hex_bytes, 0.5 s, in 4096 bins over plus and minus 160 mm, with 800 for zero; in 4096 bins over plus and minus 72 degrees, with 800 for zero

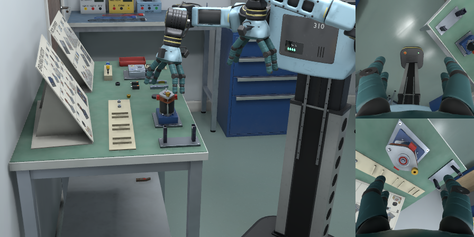R -37 506 1454, -17 97 -18, 75 1 -66, 112, tips 18 -66 132, 19 65 131, -19 65 131, -19 -65 131. L 228 384 1310, 0 100 0, -80 0 60, 112, tips 19 66 131, 19 -66 131, -19 -66 131, -19 66 131. Base. Camera 657, 1 40 92, 100 -2 0

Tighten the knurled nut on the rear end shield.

82D7CD7E36DF7FD3935188009187F68006F47F98006DC7EF8009247F0800800800800800800000800800800800800800800800800800800800800800800
